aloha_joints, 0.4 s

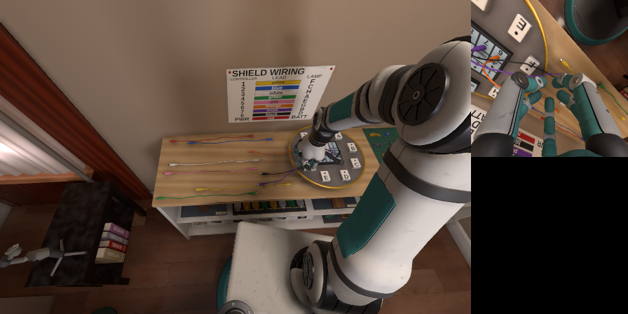R joints 0 15 130 -1 31 -91, 469 -2 169, 6 -1 -100, -2 100 -1, 26, tips 0 -21 146, 19 -6 146, 12 17 146, -12 17 146, -21 -7 146. Torso joints 732. Base. Camera 10 198 864, 53 9 -85, 16 -99 0
[0.003, 0.264, 2.270, -0.016, 0.545, -1.580, 0.17, 0.000, -0.021, 0.146, 0.019, -0.006, 0.146, 0.012, 0.017, 0.146, -0.012, 0.017, 0.146, -0.021, -0.007, 0.146, 0.732, 0.000, 0.000, 0.000]

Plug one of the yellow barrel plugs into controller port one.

[-0.219, 0.437, 2.315, -0.415, 0.401, -1.150, 0.06, 0.000, -0.017, 0.144, 0.014, -0.005, 0.143, 0.009, 0.013, 0.143, -0.009, 0.012, 0.143, -0.015, -0.004, 0.143, 0.732, 0.000, 0.000, 0.000]
